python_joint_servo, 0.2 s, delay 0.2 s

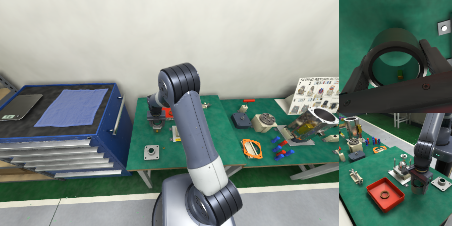R joints -25 50 84 0 46 25, 499 205 64, 0 1 -100, 0 -100 -1, 72. Torso joints 532. Base. Head -3 50. Camera 18 150 753, 64 -3 -77, -5 -100 0
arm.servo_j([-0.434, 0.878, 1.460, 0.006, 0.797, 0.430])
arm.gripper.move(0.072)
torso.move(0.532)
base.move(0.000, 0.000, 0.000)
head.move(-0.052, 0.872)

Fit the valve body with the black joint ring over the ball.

arm.servo_j([-0.435, 0.870, 1.455, 0.008, 0.811, 0.430])
arm.gripper.move(0.062)
head.move(-0.050, 0.870)
